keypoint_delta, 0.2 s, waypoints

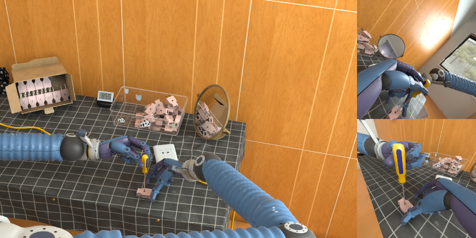R -45 1309 1239, -62 77 -17, -26 1 96, 37, tips 15 4 144, 15 78 142, 6 35 80, -9 31 70. L -70 1186 1236, 74 2 -67, -67 3 -74, 13, tips 17 -27 145, 24 -55 142, 7 -54 142, -9 -29 61. Camera 1936, 2 64 77, 100 -3 0

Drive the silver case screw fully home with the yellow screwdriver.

R500500500499500504502500496t500500500i500500500m500500501r500500500 L482501473547499555522500541t501470497i498515494m498513493r500500500
